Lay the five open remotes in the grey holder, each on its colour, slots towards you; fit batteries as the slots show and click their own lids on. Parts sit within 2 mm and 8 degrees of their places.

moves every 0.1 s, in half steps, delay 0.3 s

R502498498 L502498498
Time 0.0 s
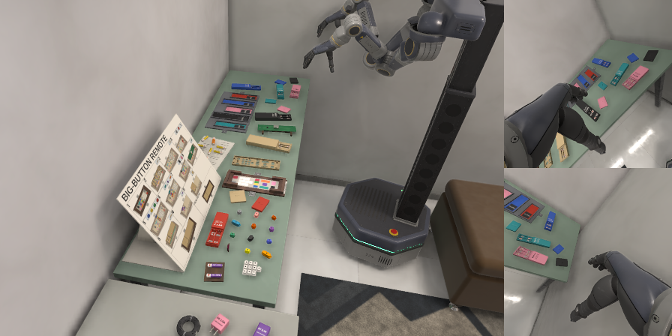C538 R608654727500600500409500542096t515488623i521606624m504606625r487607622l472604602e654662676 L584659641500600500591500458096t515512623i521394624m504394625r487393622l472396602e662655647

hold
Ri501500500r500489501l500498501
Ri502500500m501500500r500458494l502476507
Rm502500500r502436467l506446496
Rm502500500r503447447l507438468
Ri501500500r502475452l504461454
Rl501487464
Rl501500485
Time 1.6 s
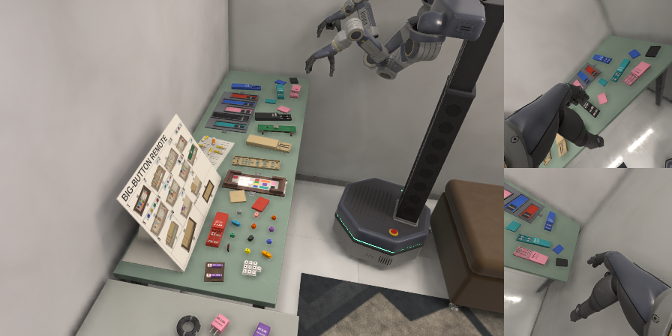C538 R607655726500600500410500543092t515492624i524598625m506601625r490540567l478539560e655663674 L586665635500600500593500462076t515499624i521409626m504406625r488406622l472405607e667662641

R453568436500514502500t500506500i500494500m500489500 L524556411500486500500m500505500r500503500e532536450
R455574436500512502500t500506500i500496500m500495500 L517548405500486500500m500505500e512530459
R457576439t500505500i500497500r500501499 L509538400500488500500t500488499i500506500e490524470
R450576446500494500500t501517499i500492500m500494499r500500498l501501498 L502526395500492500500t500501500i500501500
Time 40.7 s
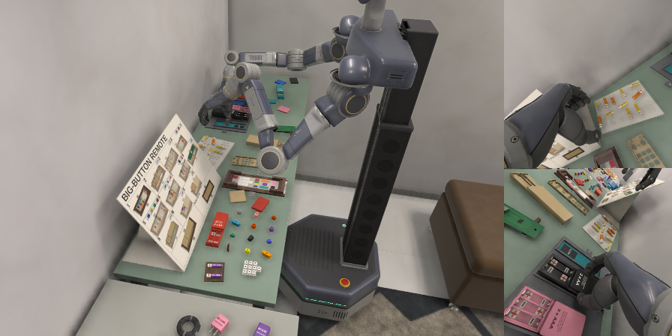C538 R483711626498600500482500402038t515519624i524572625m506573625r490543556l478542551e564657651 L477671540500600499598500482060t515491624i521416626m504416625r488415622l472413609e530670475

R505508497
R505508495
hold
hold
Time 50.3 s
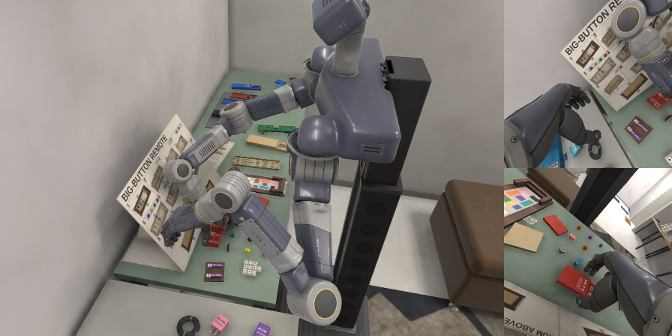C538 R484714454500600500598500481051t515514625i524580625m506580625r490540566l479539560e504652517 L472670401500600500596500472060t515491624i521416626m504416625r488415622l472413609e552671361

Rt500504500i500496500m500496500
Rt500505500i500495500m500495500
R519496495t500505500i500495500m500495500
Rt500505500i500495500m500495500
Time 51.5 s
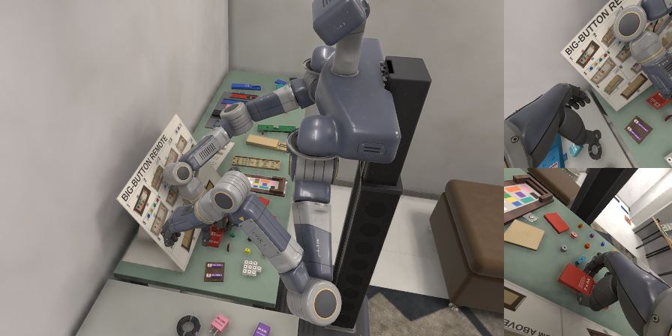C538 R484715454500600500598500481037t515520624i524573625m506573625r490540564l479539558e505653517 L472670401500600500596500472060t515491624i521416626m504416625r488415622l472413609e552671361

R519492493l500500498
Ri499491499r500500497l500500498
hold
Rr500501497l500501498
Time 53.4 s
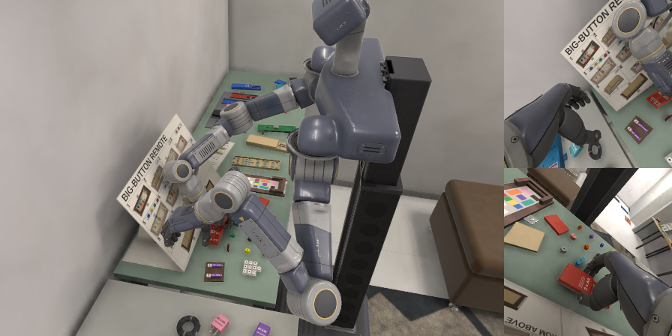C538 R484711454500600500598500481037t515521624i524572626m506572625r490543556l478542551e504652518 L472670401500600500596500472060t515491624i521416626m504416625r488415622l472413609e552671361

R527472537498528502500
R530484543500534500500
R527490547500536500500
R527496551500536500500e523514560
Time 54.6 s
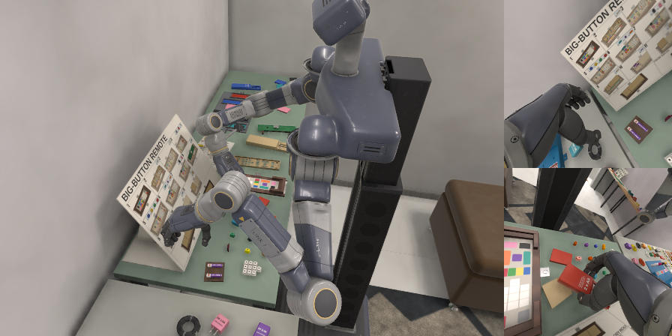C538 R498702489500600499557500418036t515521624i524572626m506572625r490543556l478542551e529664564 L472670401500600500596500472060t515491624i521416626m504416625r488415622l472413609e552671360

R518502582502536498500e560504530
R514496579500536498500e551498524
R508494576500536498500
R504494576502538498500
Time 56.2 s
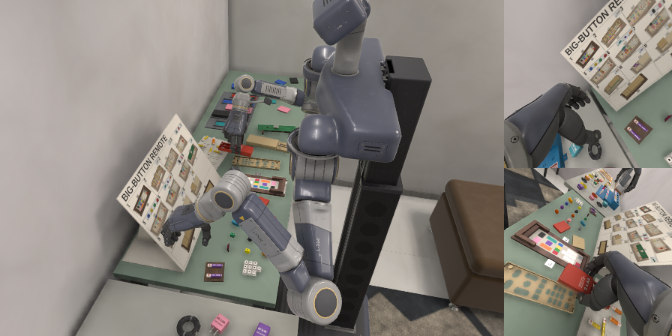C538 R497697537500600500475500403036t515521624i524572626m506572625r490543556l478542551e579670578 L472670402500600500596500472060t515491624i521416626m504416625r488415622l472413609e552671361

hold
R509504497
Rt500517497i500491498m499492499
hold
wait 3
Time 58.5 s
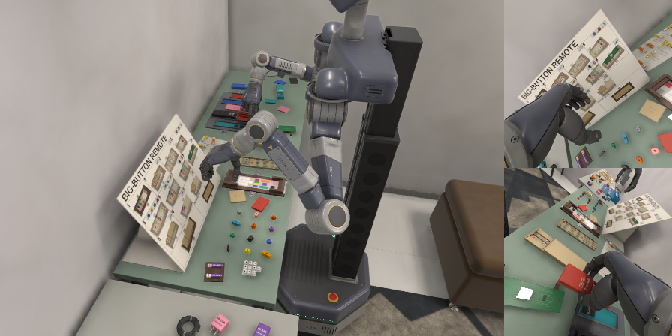C538 R516698605499600498475498403037t515520624i524572625m506572625r490543556l478542551e591669644 L492668470498600499596501472060t515491624i521416626m504416625r488415622l472413609e568671426

hold
hold
hold
hold
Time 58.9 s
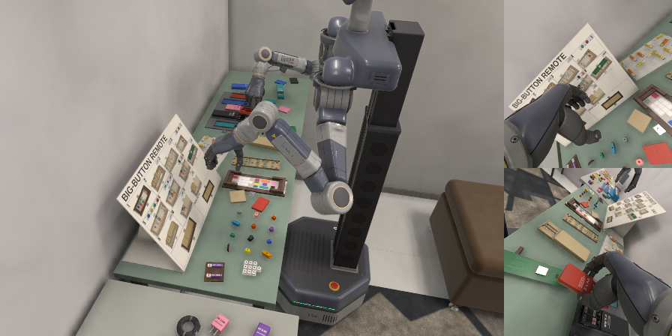C538 R513698608500600500475500403037t516520625i524572625m506572625r490543556l478542551e589669650 L488671473500600500596500472060t515491624i521416626m504416625r488415622l472413609e569671432

hold
hold
hold
hold
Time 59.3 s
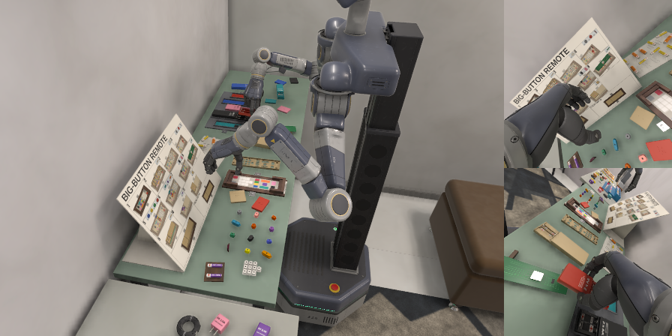C538 R515698607499600500475500403037t516520625i524572625m506572625r490543556l478542551e592669649 L490670472499600500596501472060t515491624i521416626m504416625r488415622l472413609e569671431

hold
L503502494
R506498503500506500500
R505496509500512500500
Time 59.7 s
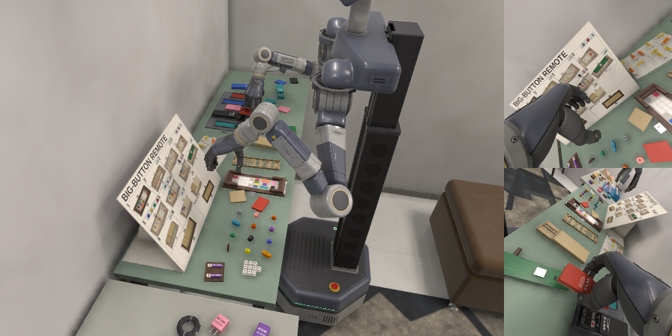C538 R514698608500600500475500403037t516520625i524572625m506572625r490543556l478542551e590669650 L489670473500600500596500472060t515491624i521416626m504416625r488415622l472413609e569671432

R500496512500520500500
R496498516500526500500 L503504492500500500500
R495498519500530500500 L501506492
R494498523500534500500
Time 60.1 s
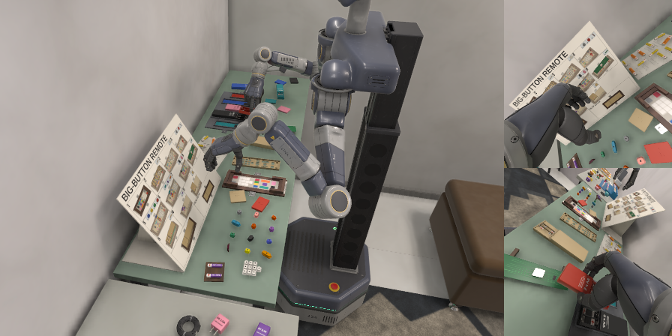C538 R515697610500600500469500405037t516520625i524572625m506572625r490543556l478542551e593669649 L490669473499600500596501472060t515491624i521416626m504416625r488415622l472413609e568671432

R496500524502536500500
R496500524502536500500
R496500526500536500500e509500497
R496500526500536500500e508500499
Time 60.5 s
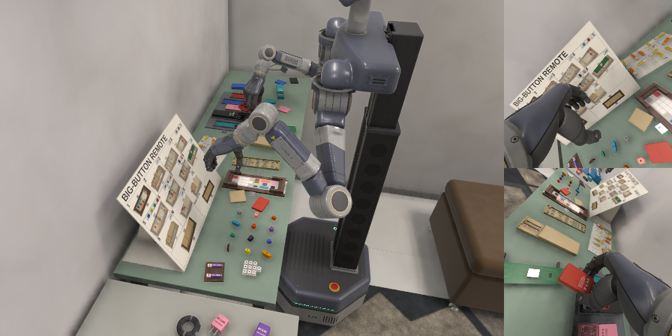C538 R513697615500600500446500416037t516520625i524572625m506572625r490543556l478542551e598672647 L490670473499600500596501472060t515491624i521416626m504416625r488415622l472413609e568671432

R496500526500536500500
R496500524500536500500
R494500523502536500500
R496500524502536500500
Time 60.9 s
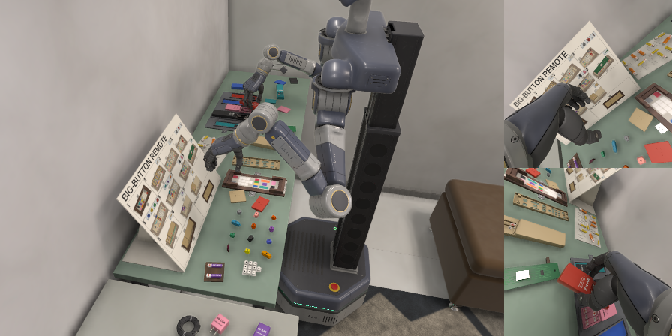C538 R512696622500600500425500434037t516520625i524572625m506572625r490543556l478542551e603673644 L490670473499600500596501472060t515491624i521416626m504416625r488415622l472413609e568671432

R496500526500536500500
R496500526500536500500
R496502524500536500500
R494502523502536500500e490500502
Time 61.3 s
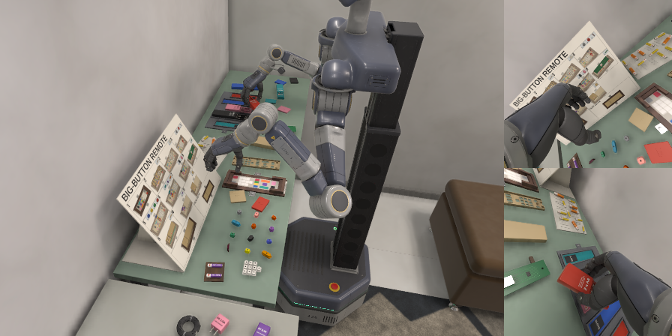C538 R510696628500600500409500458037t516520625i524572625m506572625r490543556l478542551e605676641 L490670473499600500596501472060t515491624i521416626m504416625r488415622l472413609e568671432

R494502523502536500500e487498504
R496502524500536500500e485502504
R496502524500536500500
R496502524500536500500
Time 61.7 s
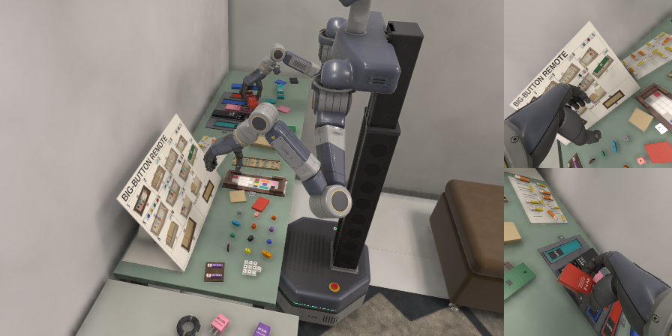C538 R508696635500600501401500485037t516520625i524572625m506572625r490543556l478542551e606678639 L490670473499600500596501472060t515491624i521416626m504416625r488415622l472413609e569671432

R496502524500536500500
R496502524502536500500
R496502524502536500500
R494504523500536500500
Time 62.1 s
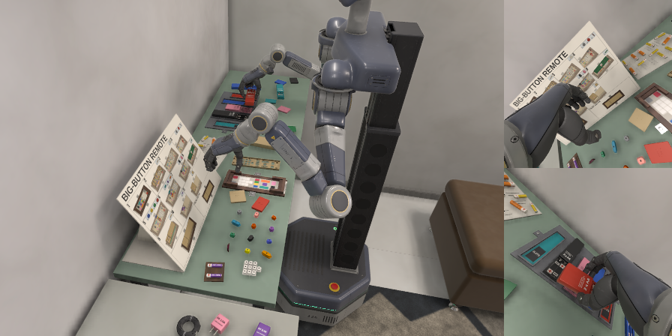C538 R507697641499600500401499513037t516520625i524572625m506572625r490543556l478542551e604680637 L490670473499600500596501472060t515491624i521416626m504416625r488415622l472413609e568671432

R494504523500536498500
R496502526500536500500e469490517
R496504526502536500500
R496504526502536500500t501518496i498491498
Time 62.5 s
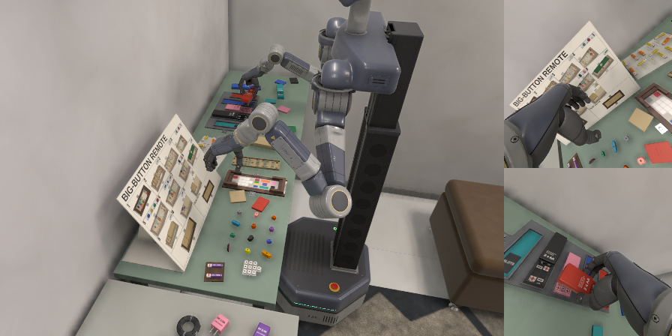C538 R505697647500600500408500540037t516520625i524572625m506572625r490543556l478542551e600682636 L490670473499600500596501472060t515491624i521416626m504416625r488415622l472413609e568671432

R496504524500536500500
R496504524500536500500
R494504523500536500500
R494504523500536498500
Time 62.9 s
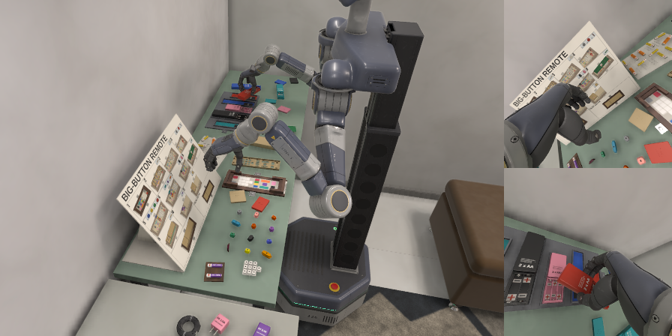C538 R503697654499600500423499564037t515520625i524572625m506572625r490543556l478542551e596682636 L490670473499600500596501472060t515491624i521416626m504416625r488415622l472413609e568671432

R496504524502536498500e460482522
R496504526502536500500e462482522
R496504524500536500500e459484518
R494504523500536500500e455484515
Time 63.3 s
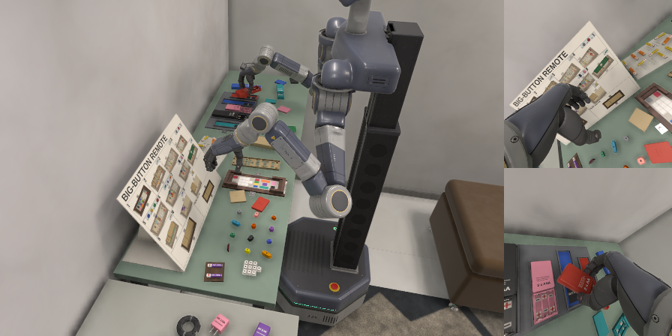C538 R502698660500600500444500583036t515520625i523572625m506572625r490543556l478542551e589680638 L490670473499600500596501472060t515491624i521416626m504416625r488415622l472413609e568671432

R494506523502536500500e455482513
R496506524502536500500e455482513
R496506524500536500500e453480513
R496508524500536500500
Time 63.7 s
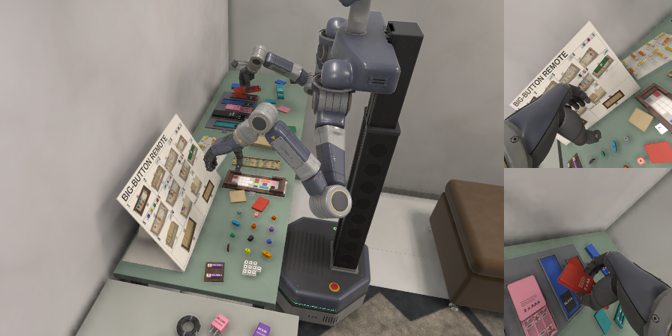C538 R500699667500600500470500595036t515520625i523572625m506572625r490543556l478542551e582679640 L490670473499600500596501472060t515491624i521416626m504416625r488415622l472413609e568671432

R496510524502536500500
R496512524500534500500
R497520522500528500500
R497526518502522500500
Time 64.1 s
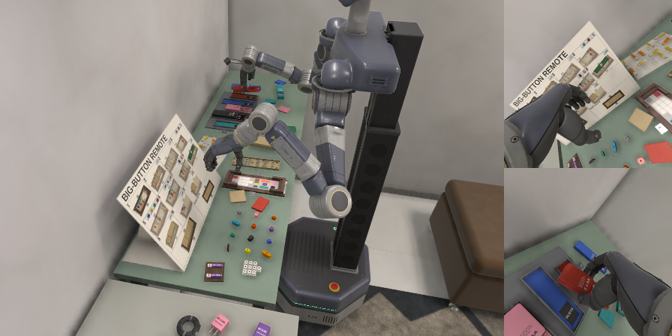C538 R499701673500600500498500600036t515520625i523572625m506572625r490543556l478542551e575676641 L490670473499600500596501472060t515491624i521416626m504416625r488415622l472413609e568671432

R501532508
R502532500500502500500
R505520497t500517496
hold
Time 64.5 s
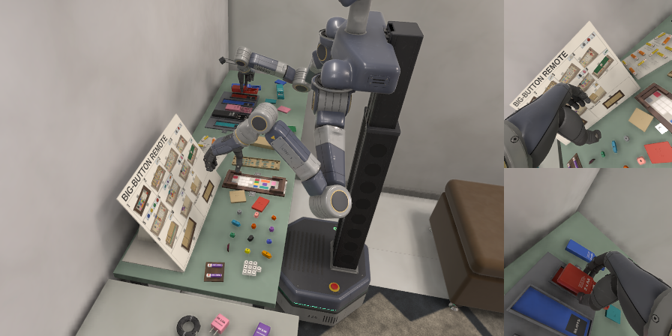C538 R497706678500600500518500598036t515520625i523572625m506572625r490543556l478542551e571676640 L490670473499600500596501472060t515491624i521416626m504416625r488415622l472413609e568671432

hold
hold
hold
hold
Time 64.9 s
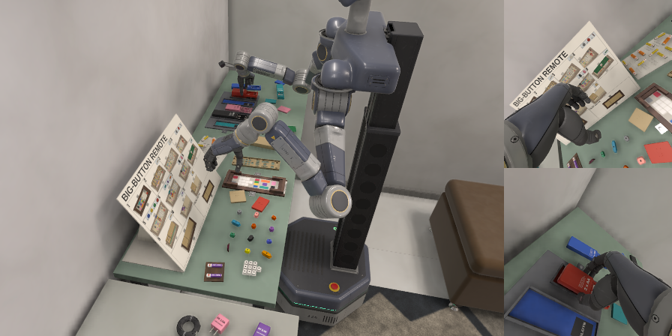C538 R497710678500600500518500598036t514520624i523572625m506572625r490543556l478542551e572677639 L490670473499600500596501472060t515491624i521416626m504416625r488415622l472413609e568671432

R501498494
R501496494
hold
hold
hold
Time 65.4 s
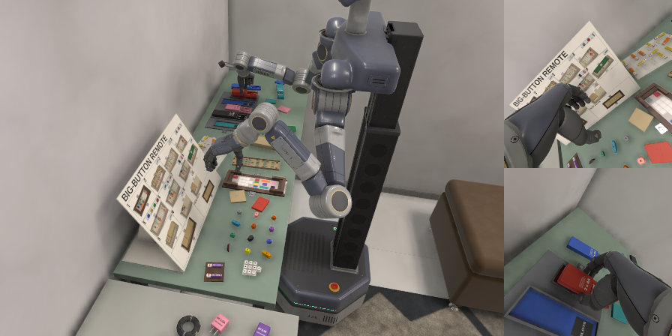C538 R497710678500600500518500598036t514520624i523572625m506572625r490543556l478542551e571677639 L490670473499600500596501472060t515491624i521416626m504416625r488415622l472413609e568671432

R500506500502502500500
R497510504502504500500
R500510502
R502506498t502517497
R503508494
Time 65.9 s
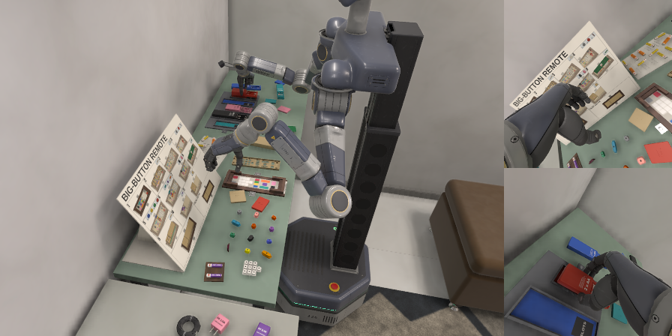C538 R497710678500600501519499598036t514520624i523572625m506572625r490543556l478542551e571676639 L490670473499600500596501472060t515491624i521416626m504416625r488415622l472413609e568671432

R503512494
R505512497
R504510499e482484509
hold
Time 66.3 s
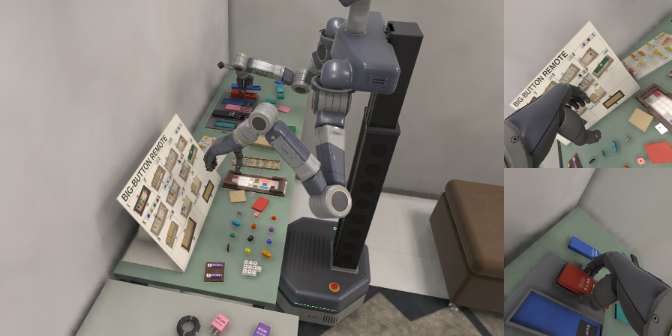C538 R496712679499600501520499598037t514520625i523572625m506572625r490543556l478542551e571677639 L490670473499600500596501472060t515491624i521416626m504416625r488415622l472413609e568671432

hold
hold
Rt501509499i500496499m500496499
Rt501500500i500500501m500499500
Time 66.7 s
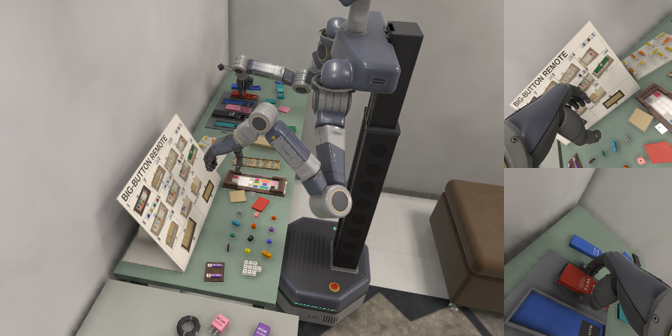C538 R496714679499600501520499598037t514520625i524572625m506572625r490543556l478542551e571677639 L490670473499600500596501472060t515491624i521416626m504416625r488415622l472413609e569671432

Rt500499500i500502500m500502500
Rt500498500i500503500m500503500
Rt500497500i500504500m500504500
Rt500494500i500506500m500506500r500499502l500499501
Rt500496500r500497503l501497503
Rr500499505l501498505
Rr500499503
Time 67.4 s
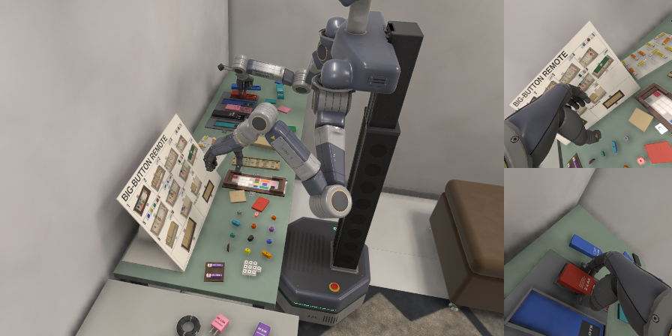C538 R496714679500600501520499598046t514516625i524577626m506577626r490543556l478541551e571677639 L490670473499600500596501472060t515491624i521416626m504416625r488415622l472413609e569671432

Rr500501505l500500503
Rr500499505l500501503
Rr500499505l500500503
R503496496
